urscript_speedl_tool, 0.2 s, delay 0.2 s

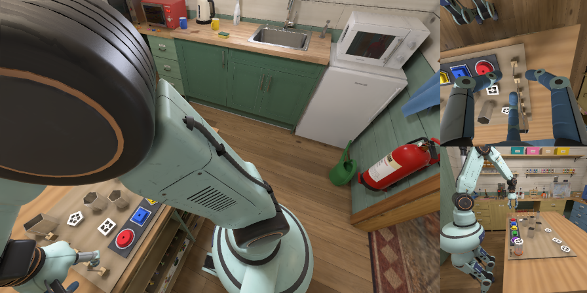R -358 533 19, 0 100 0, -90 0 -44, 46, tips 0 -31 146, 27 16 147, -27 15 146. Base. Camera 669, 0 78 62, 100 0 0

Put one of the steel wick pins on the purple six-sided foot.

speedl(in_tool([-0.002, 0.000, 0.075, -0.01, -0.01, -0.02]), a=5)
rq_move(212)
set_thumb([0.000, -0.004, -0.005])
set_index([-0.006, -0.002, -0.009])
set_middle([0.007, -0.007, -0.006])
set_base([0.000, 0.000, 0.00])
